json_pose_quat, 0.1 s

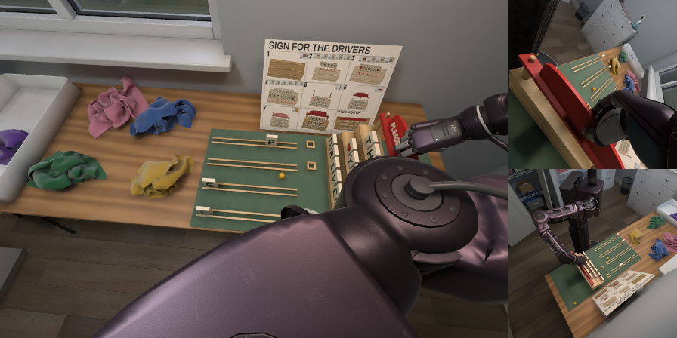R 113 -485 230, 9 -23 -97, 48 86 -16, 7, tips 14 32 103, 18 53 104, 3 50 101, -8 34 55, -18 33 50. Base. Head -32 64. Camera 101 -36 654, 37 -23 -90, -53 -85 0
{"arm": {"position": [0.113, -0.485, 0.230], "rotation": [0.074, 0.239, 0.963, -0.103], "gripper": 0.007, "thumb": [0.014, 0.032, 0.103], "index": [0.018, 0.053, 0.104], "middle": [0.003, 0.050, 0.101], "ring": [-0.008, 0.034, 0.055], "little": [-0.018, 0.033, 0.050]}, "base": [0.000, 0.000, 0.000], "head": [-0.558, 1.116]}

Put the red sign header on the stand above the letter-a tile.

{"arm": {"gripper": 0.016, "thumb": [0.014, 0.024, 0.103], "index": [0.018, 0.056, 0.104], "middle": [0.003, 0.053, 0.101], "little": [-0.017, 0.033, 0.049]}}
